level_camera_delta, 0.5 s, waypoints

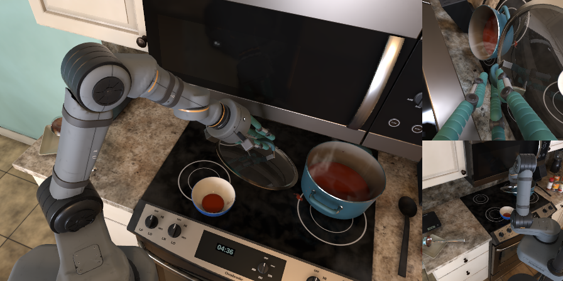R 176 673 632, 69 68 27, -15 49 -86, 21. Base. Camera 971, 2 73 68, 100 -3 0

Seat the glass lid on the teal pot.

R653499449507464498479
